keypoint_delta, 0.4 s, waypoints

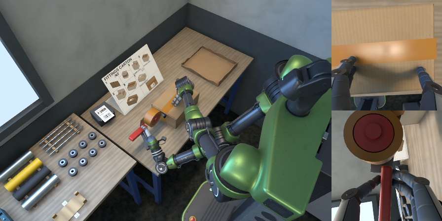R -123 1197 716, -51 8 85, 1 100 -8, 16, tips 0 -18 144, 12 17 145, -12 13 146. L 117 1239 983, -17 97 15, 72 2 70, 126, tips 0 76 145, 12 -74 147, -12 -75 146. Base. Camera 1368, 0 82 58, 100 -1 0

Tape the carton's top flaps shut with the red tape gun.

R508498515501515498501485501t500525488i500475488m500483493 L501508498494500494505500506t500498501i500501500m500510504 B500500499
